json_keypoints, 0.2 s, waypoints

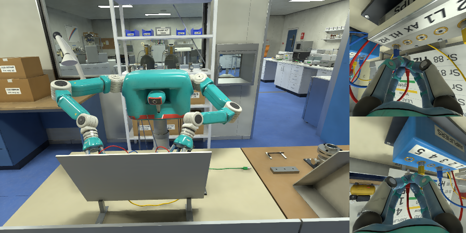R 595 -233 110, 63 32 -71, 9 87 48, 4, tips 0 -3 122, 6 0 123, 0 15 121, -14 0 121. L 599 93 112, 58 -41 -71, 1 87 -49, 3, tips 0 1 120, 6 0 122, 0 -15 121, -14 0 121. Base. Camera 1263 80 582, -93 2 -36, 3 100 -2
{"right": {"points": [519.3, -271.4, 194.7, 593.7, -243.4, 104.0, 595.9, -222.3, 115.6], "thumb": [0.0, -2.8, 122.2], "index": [6.0, 0.0, 122.8], "middle": [0.0, 14.7, 120.8], "ring": [-14.0, 0.0, 120.7]}, "left": {"points": [530.5, 142.0, 196.8, 599.6, 103.2, 106.0, 599.3, 83.3, 117.2], "thumb": [0.0, 1.4, 120.0], "index": [6.2, 0.0, 122.4], "middle": [0.0, -14.8, 121.3], "ring": [-13.8, 0.0, 120.9]}, "base": [0.0, 0.0, 0.000]}

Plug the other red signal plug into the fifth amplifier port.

{"right": {"points": [518.5, -268.2, 186.8, 592.0, -240.5, 95.5, 594.0, -222.8, 104.6], "thumb": [0.0, 19.1, 105.3], "index": [-23.2, 0.0, 97.6], "middle": [0.0, -10.4, 103.6], "ring": [10.9, 0.0, 102.8]}, "left": {"points": [531.3, 139.4, 188.4, 599.0, 101.8, 96.1, 598.9, 84.1, 105.4], "thumb": [0.0, -15.6, 107.0], "index": [-23.0, 0.0, 97.3], "middle": [0.0, 11.3, 102.3], "ring": [11.3, 0.0, 102.8]}}
